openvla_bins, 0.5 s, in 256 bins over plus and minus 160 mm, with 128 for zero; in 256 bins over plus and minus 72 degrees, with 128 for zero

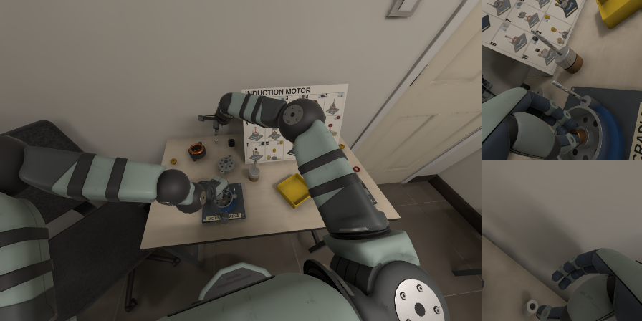R -113 -138 731, -26 63 74, -10 -78 62, 32, tips 13 17 104, 20 62 105, 5 61 105, -8 34 56. L -65 124 560, 1 61 80, -39 73 -55, 3, tips 12 -31 105, 20 -47 105, 5 -47 105, -9 -34 55. Base. Head -16 51. Camera 562, 0 -63 -78

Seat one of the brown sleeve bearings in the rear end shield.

128 128 128 128 128 128 101 128 128 128 128 128 128 128 128 128 128 128 128 128 126 125 128 128 128 61 129 136 128 128 122 128 128 120 128 128 128 128 128 128 128 128 128
